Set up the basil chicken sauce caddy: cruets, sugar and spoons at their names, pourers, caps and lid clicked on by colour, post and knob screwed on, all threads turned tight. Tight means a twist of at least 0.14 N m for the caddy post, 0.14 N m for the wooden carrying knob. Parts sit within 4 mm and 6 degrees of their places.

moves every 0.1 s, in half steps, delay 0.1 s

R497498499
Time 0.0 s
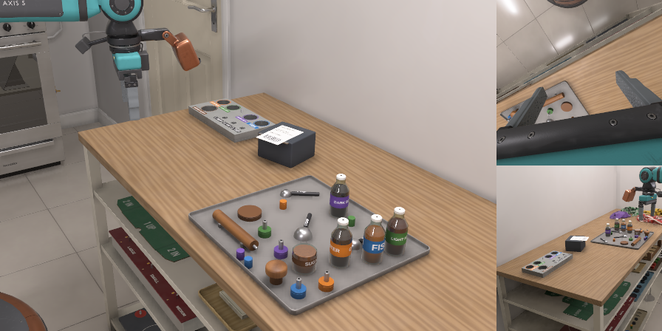C526 R436606543500600500469500595110

B504501500
B515504500
B530508500
B544512500
B554515499
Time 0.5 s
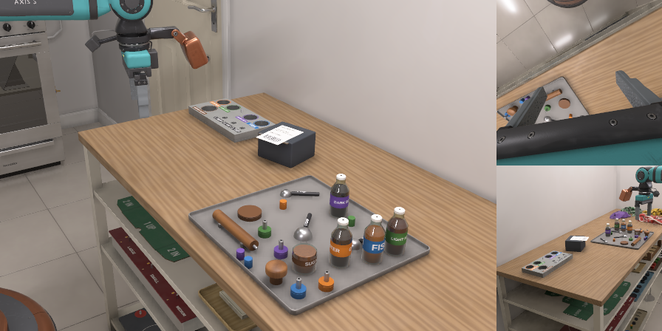C526 R445606548500600500469500595110

B559517499
B558517500
B553515500
B544512500
B532508499
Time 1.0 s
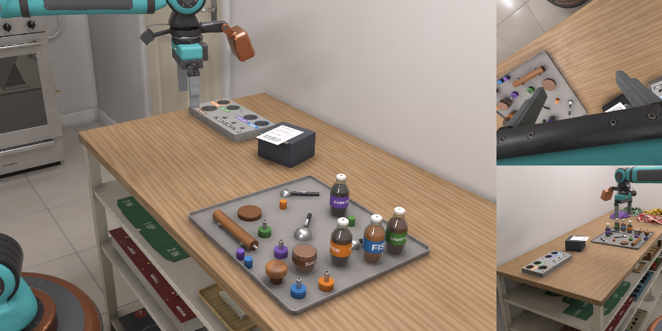C526 R469606565500600500469500595110

B516504500
hold
hold
hold
hold
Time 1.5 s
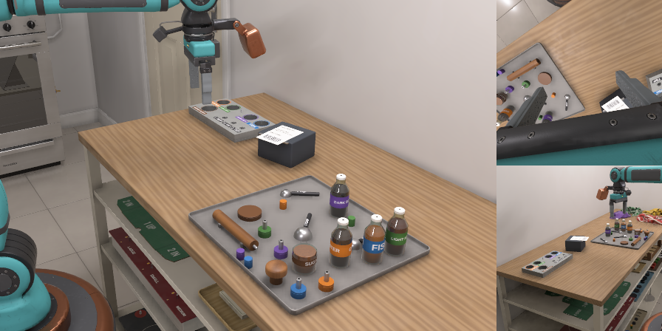C526 R472605566500600500469500595110

hold
hold
R511488495
R529482487
R561488474
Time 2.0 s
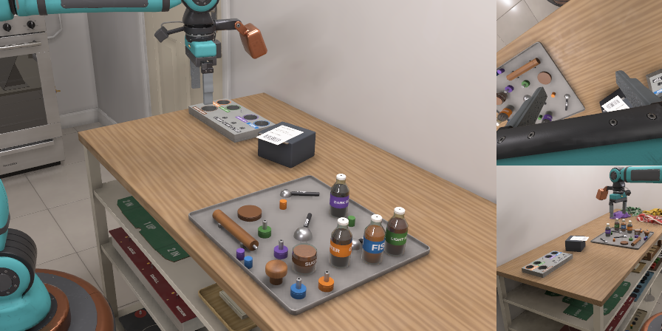C526 R474605566500600500470500595110

R593502462
R619522451500498500500
R638538444500498500460
R645548441500498500460
R648552439499498498460
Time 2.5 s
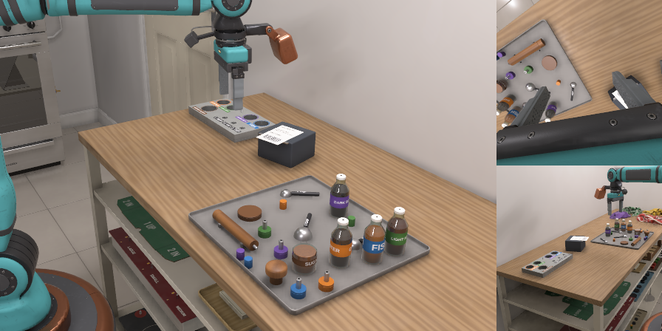C526 R495608558499600500469500595078

R650554438499498498500
R650556438499496498500
R650554438
R650556438
R650556438
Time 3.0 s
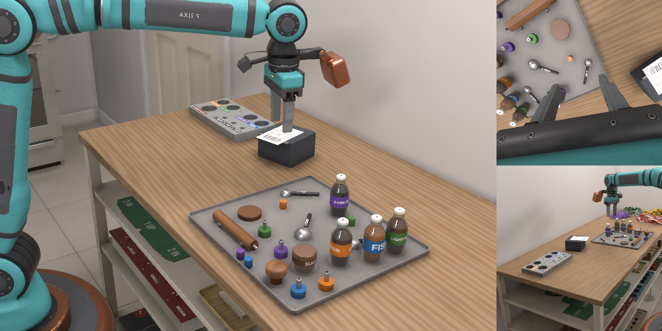C526 R524619546500600500467500594060

R648558439499498498500
R639562443
R622566450
R589566464
R555560477
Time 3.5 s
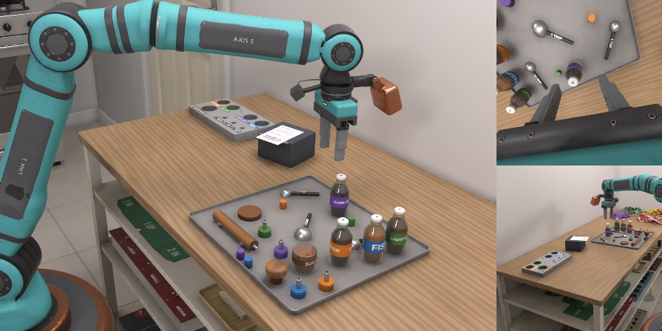C526 R549631535500600500466500594060

R528542488
hold
hold
hold
hold
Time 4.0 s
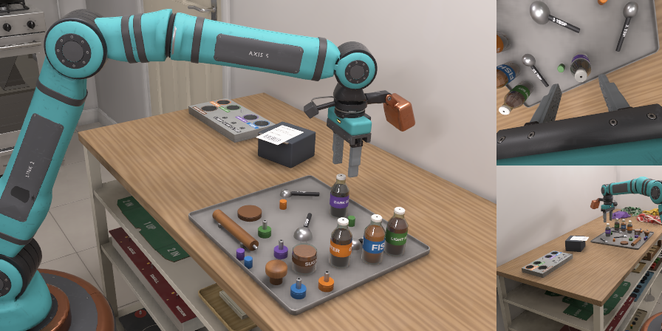C526 R553637534500600500466500594060

hold
hold
hold
R495496503
R495494503
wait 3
R496514502
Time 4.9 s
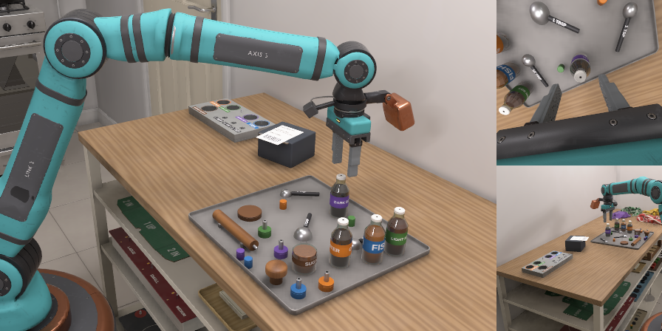C526 R553637534500600500466500594060

R495532503
R493554504
R494568505
R496570504
R496566502
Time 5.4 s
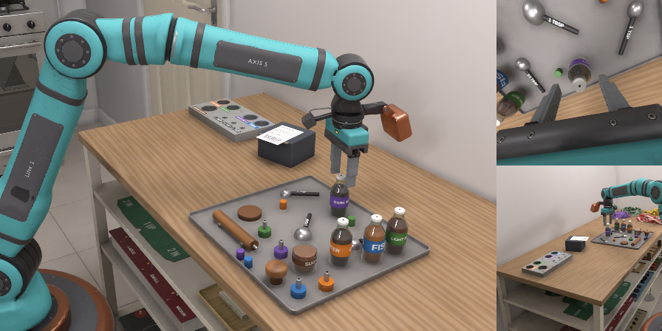C526 R552646534500600500466500594060

R496556502
R496544502
R498528501
R498514501
hold
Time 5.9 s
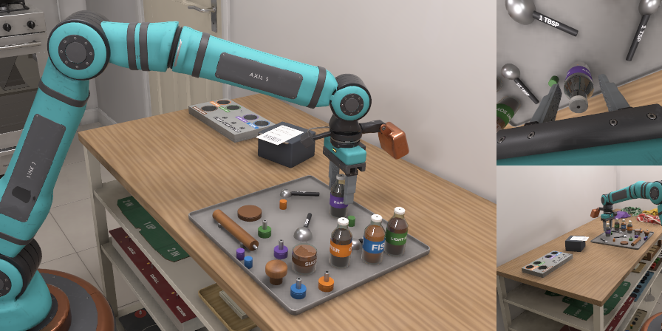C526 R552655535500600500466500594060

hold
R498498501500498500470
hold
hold
R498496501500500500500
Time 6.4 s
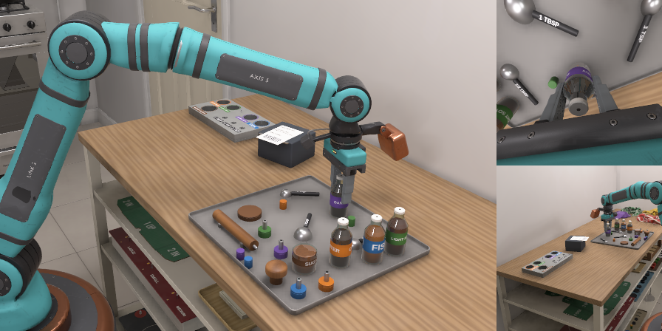C526 R552655534500600500466500594041

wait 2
R496480502
R496460504
R491430518
R483408538
R472400573
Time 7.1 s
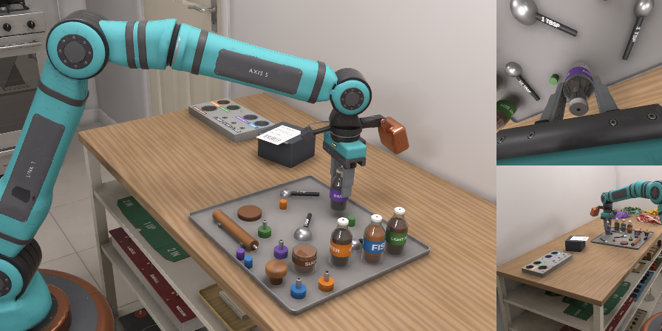C526 R551648536500600500466500594041

R458404608500502500500
R447422639
R440442658
R438460666
R435472669
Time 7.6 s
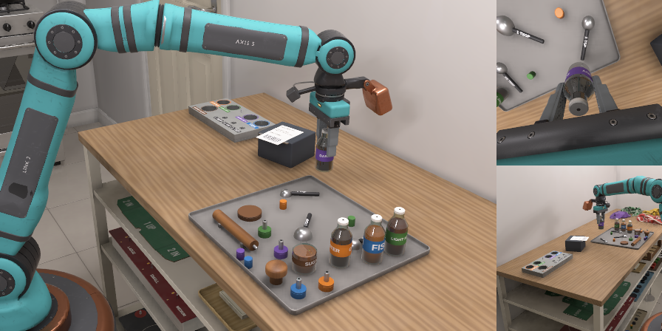C526 R543634560500600499467501594041

R433482670
R433486670
R433486670502502499500
R434486672
R434488672
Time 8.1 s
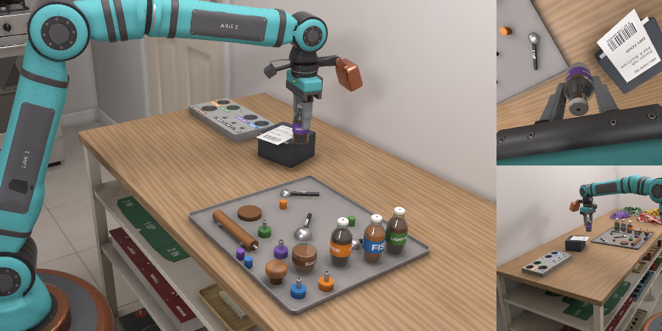C526 R531631592501600500467501594041

R434488672501502502500
R434488672
R434486672501502502500
R434488672
R434488672502502499500
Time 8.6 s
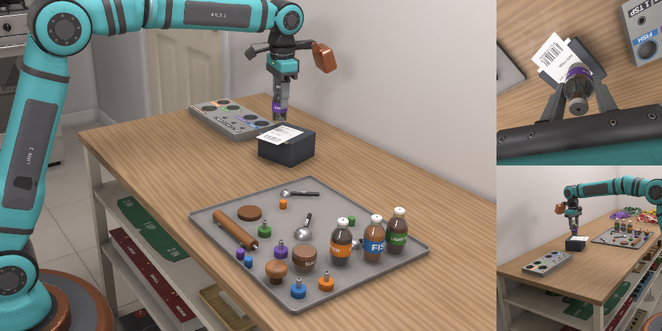C526 R519630625500600499468501595041

R436492671
R435498669
R434510667
R436528662501502502500
R444552642
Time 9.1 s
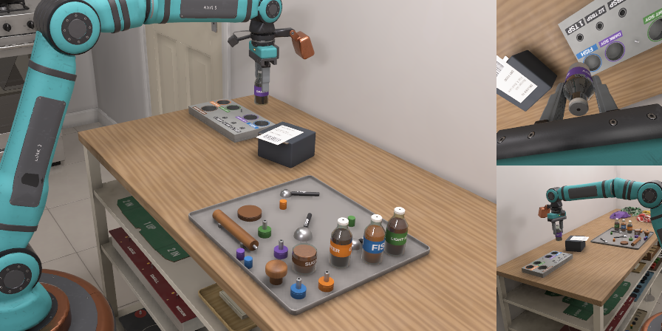C526 R507630657500600500469501595041

R455572616
R471580575
R483574542
R493552517
hold
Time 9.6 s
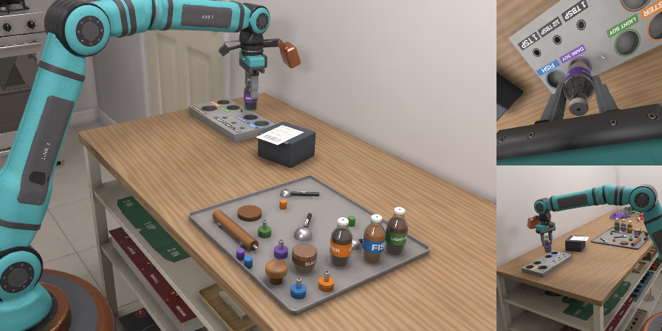C526 R502644673500600500469500595041

hold
hold
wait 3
R498496496
R499496494
hold
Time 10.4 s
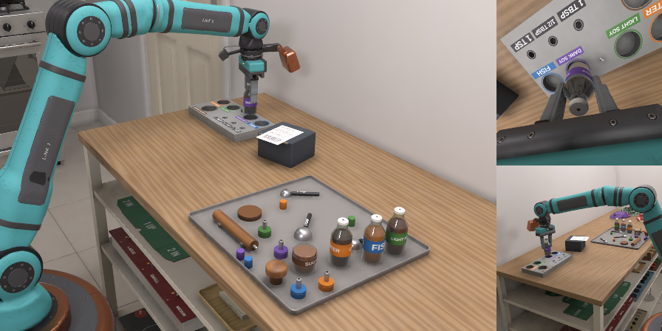C526 R502646673500600500469500595041

hold
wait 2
R501504497
R501512497
R500518496
R500520496
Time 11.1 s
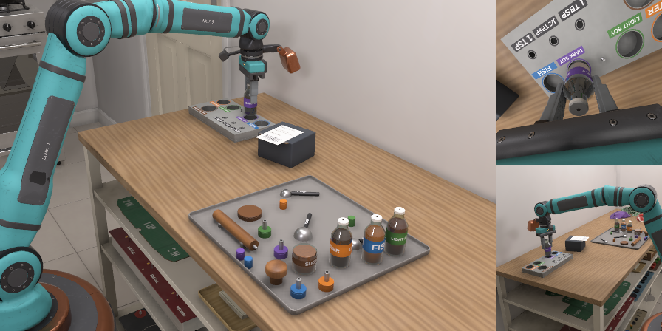C526 R502647673500600500469500595041

R498520496
R499522498
R499526498
R499526498
R499518498
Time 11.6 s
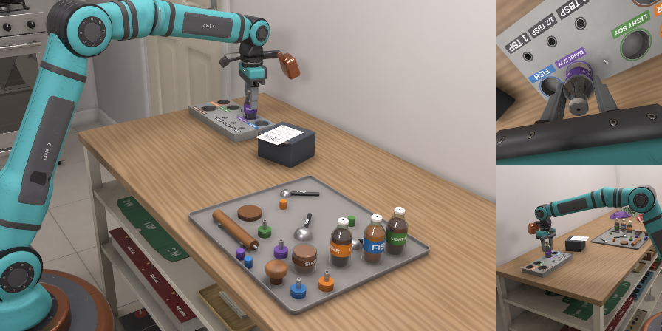C526 R502652672500600500469500595041

hold
hold
hold
R499500498500500500513
hold
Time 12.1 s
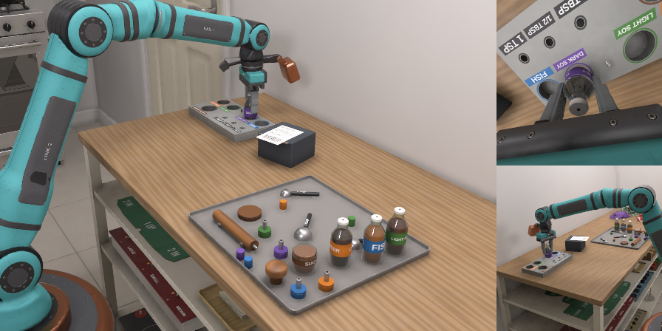C526 R502654672500600500469500595042

hold
hold
R498496496
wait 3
R499476498
R499452498
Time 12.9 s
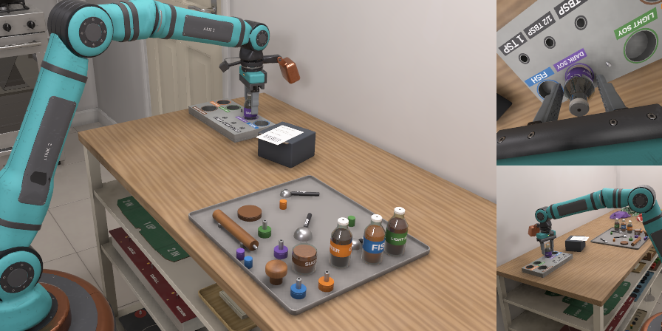C526 R502654672500600500469500595054

R500418496
R504396485
R516394456
R530404422
R547428385
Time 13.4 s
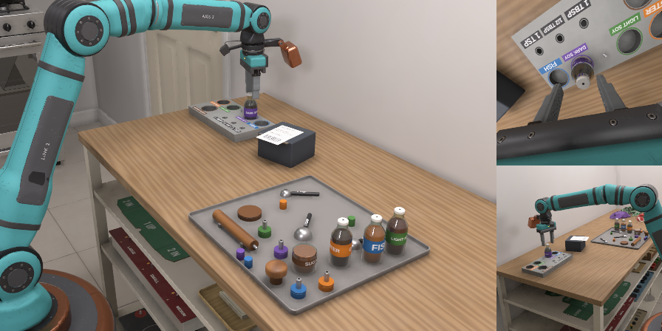C526 R504638668500600500469500595054

R560450356
R566472342500498500500
R568484332500498500506
R569490329
R570494328
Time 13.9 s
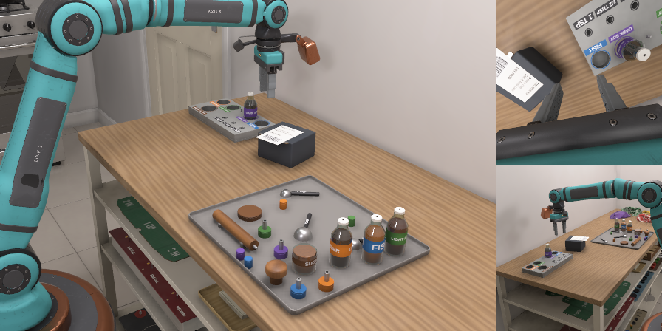C526 R516632640499600500469500595060

R570494328499498498500
R570496328
R570496328
R570496328
R570496328499498498500
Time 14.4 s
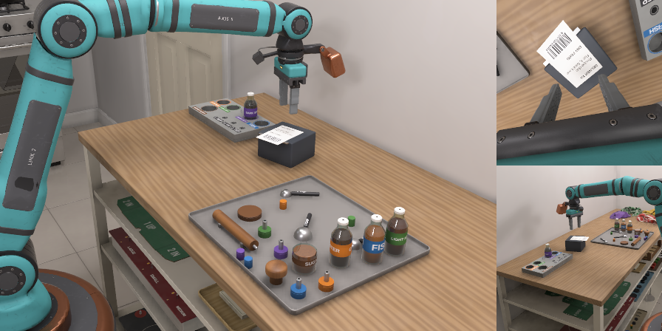C526 R529631608500600500468500595060

R569496329
R569496331
R569496331
R569496331498498501500
R571496330
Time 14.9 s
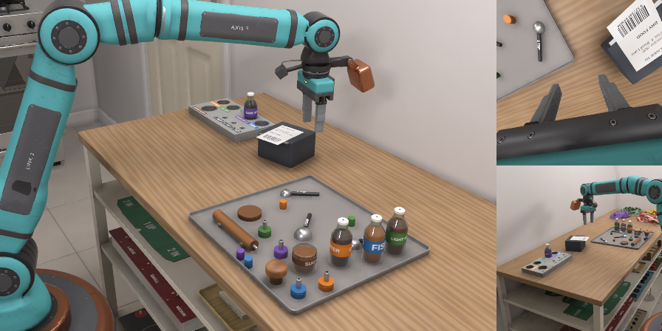C526 R542631576500600501467499594060

R570494328
R569496329499498498500
R569496331499498498500
R569496331
R569496331
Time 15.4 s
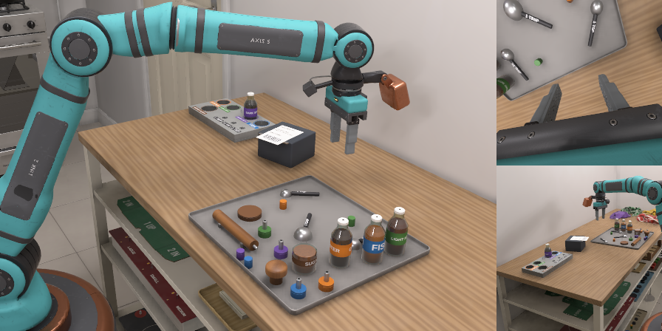C526 R556631544500600501466499594060

R569496331
R568496332498498501500
R567498334
R564506342
R558518357
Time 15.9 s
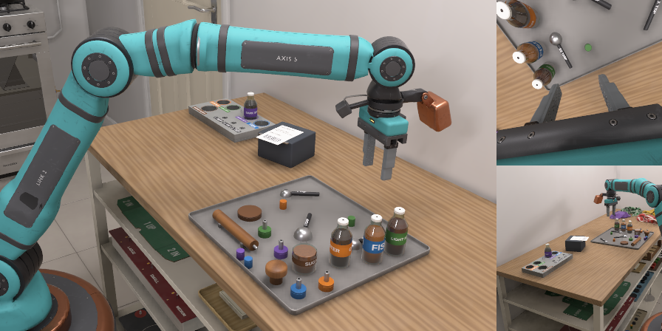C526 R569631512500600500465499594060

R544530391
R528540427499500498500
R512532462
hold
R500506496
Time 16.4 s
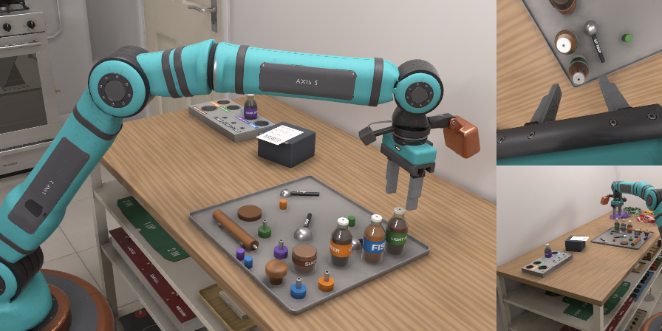C526 R575637497500600500465500594060

hold
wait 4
R497496504
R496496504
hold
hold
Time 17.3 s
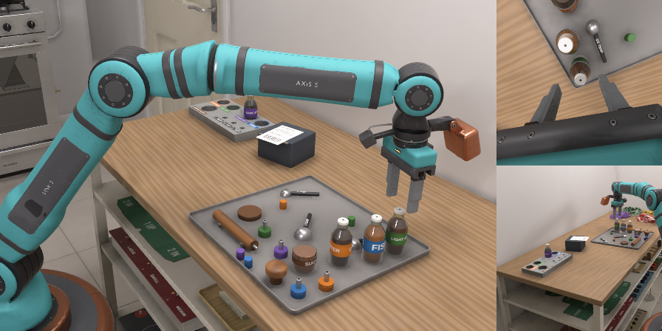C526 R575637497500600500465500594060

hold
hold
R499512503
R499530503
R500552504
R500564504
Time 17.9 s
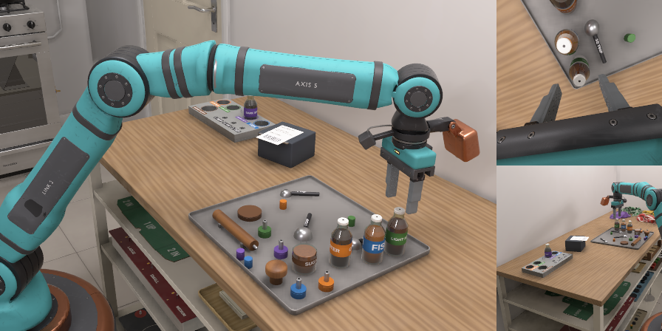C526 R575640498500600500465500594060

R499566503
R498562501
R498552501
R498540501
R498526501
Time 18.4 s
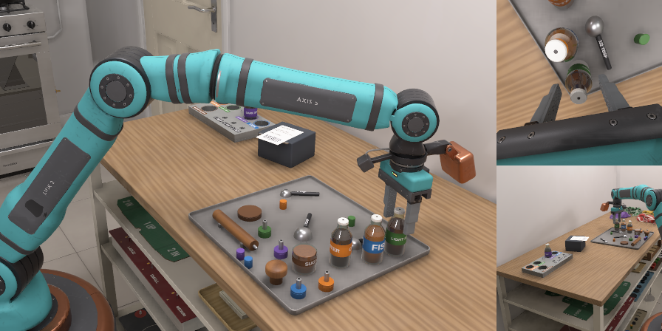C526 R576652498500600500465500594060

hold
hold
hold
R498498501500500500470
hold
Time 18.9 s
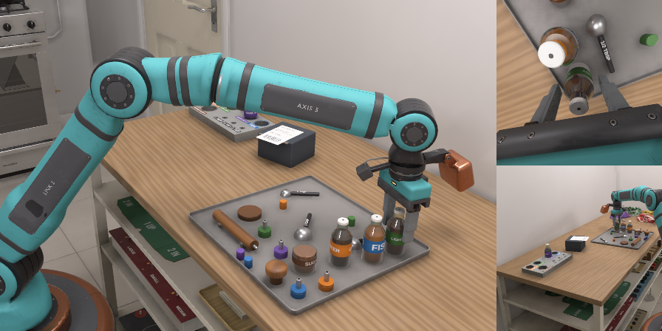C526 R576655498500600500465500594058

hold
hold
R496496502
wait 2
R497476504
R494458510
R482440536
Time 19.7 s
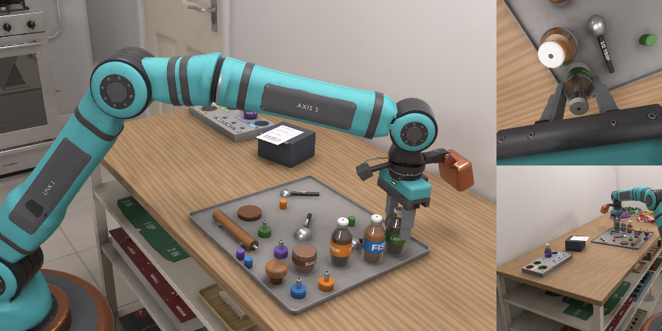C526 R575653498500600500465500594041

R467436568
R450442606
R437452632
R429462652
R425468658
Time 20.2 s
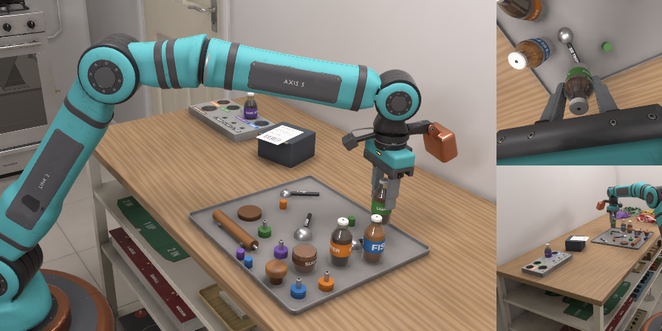C526 R567643516500600500465500594041

R424472661
R422472662
R423474664
R423474664
R423474664
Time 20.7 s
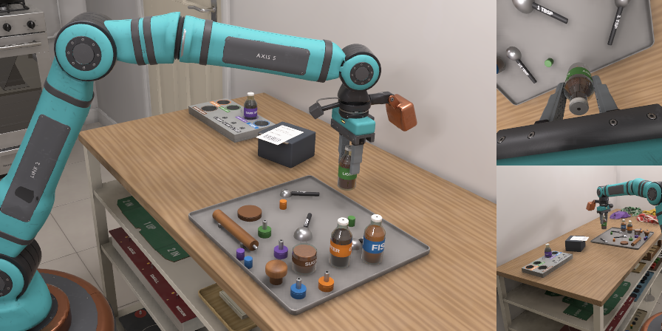C526 R554639547500600500465500594041

R423474664
R423474664
R423474664
R423474664
R422472662
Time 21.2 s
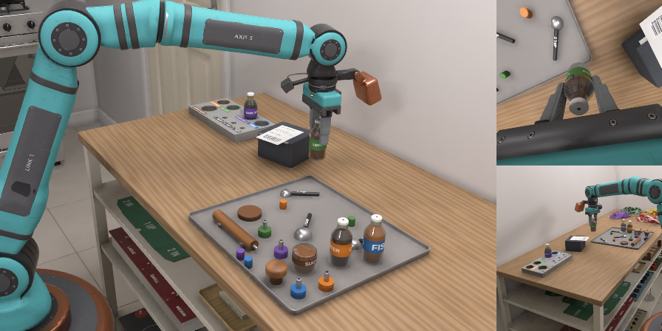C526 R540635578500600500465500594041

R422474662
R422474662
R423474664500502500500
R425474663
R425474663
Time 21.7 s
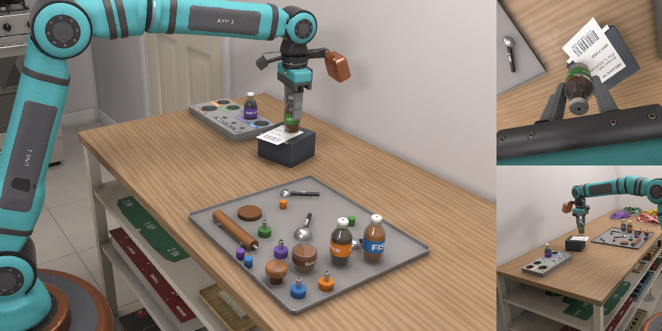C526 R526631608500600499465501594041

R424476661
R424476661
R424474661
R424474661
R424476661
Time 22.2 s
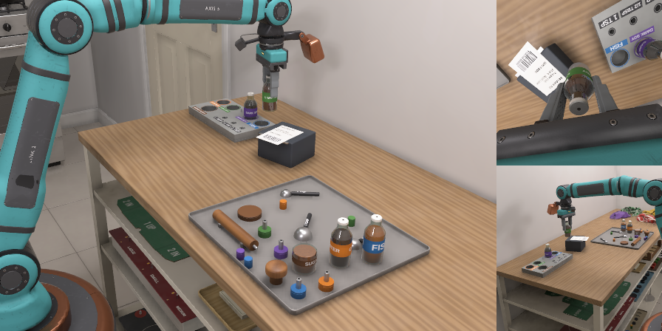C526 R512627639500600499466501594041

R424478661
R424484661
R424492661
R423504659503502501500
R426524656
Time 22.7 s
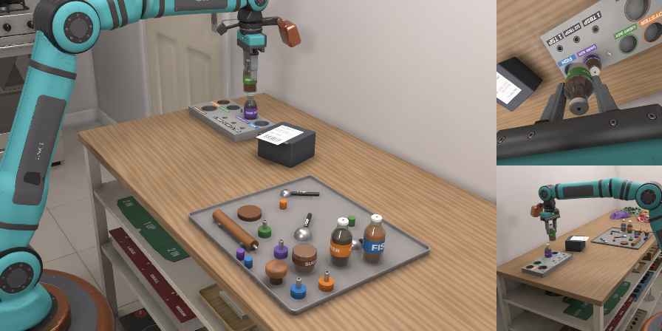C526 R498624670500600499466501594041

R431546647
R443574623
R455594594
R471596557
R483582529
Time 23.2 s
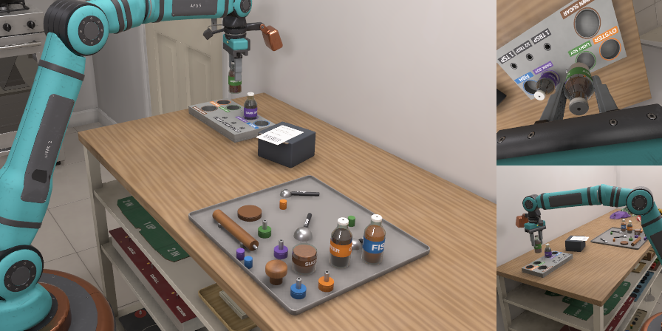C526 R488638693500600500466500594041

R492552511
R496526502
hold
hold
R499498498
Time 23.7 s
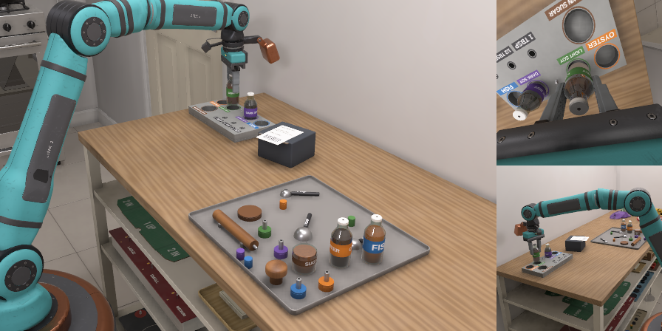C526 R487645695500600500467500594041

hold
hold
hold
R500496496
R499496494
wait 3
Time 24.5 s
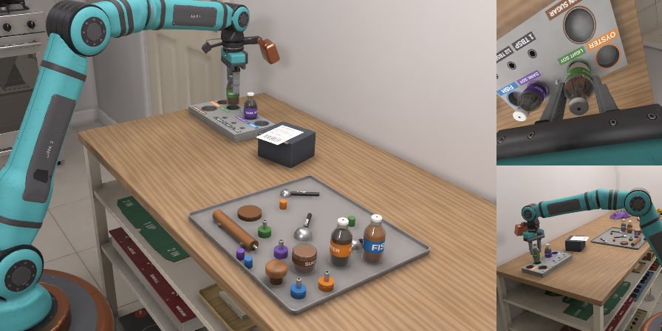C526 R487645694500600500467500594041

hold
R499504498
R499512498
R500518500
R500520500
R499520498
R499522498
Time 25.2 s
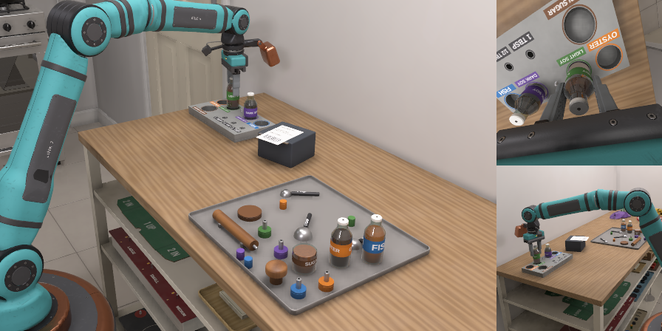C526 R488649694500600500467500594041

R498524496
R498526496
R499518498
hold
hold
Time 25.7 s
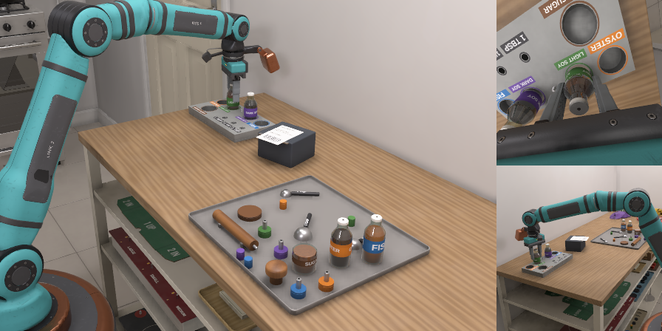C526 R488654694500600500467500594041

hold
hold
hold
R498498496500500500513
hold
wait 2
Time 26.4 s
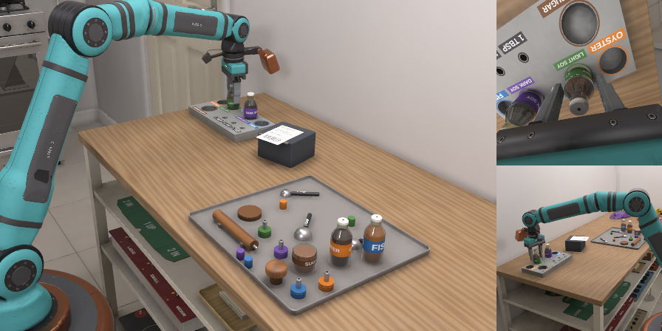C526 R488654694500600500467500594054

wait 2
R499476498
R499454498
R502420495
R504396485
R512394456500502500500
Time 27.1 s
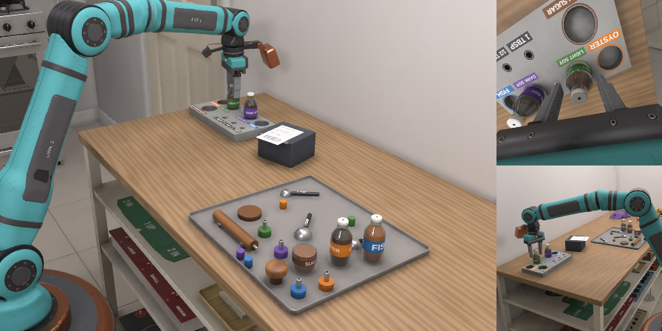C526 R488645694500600500466500594054

R520404420500504500500
R532428381500506500500
R540450352500506500500
R544470334500506500500
R547484326500508500500
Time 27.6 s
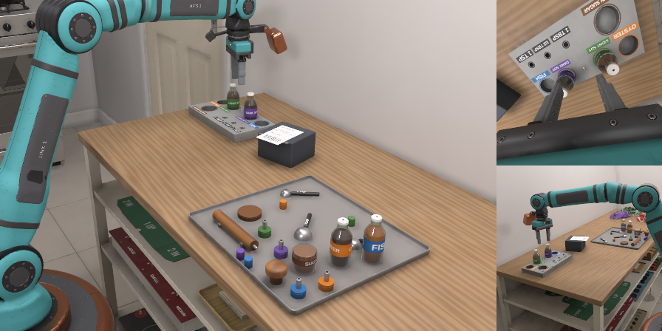C526 R494632674500600500469500595054

R548490324500508500500
R548494324499510498506
R548496324499510498500
R547496322499510498500
R547496322498510501500
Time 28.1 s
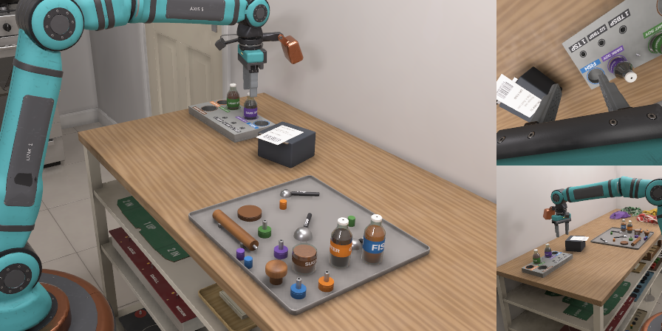C526 R503631641500600501475499597060

R548496324498510501500
R548496324498512501500
R548496324499512498500
R547496322499512498500
R550496323499512498500
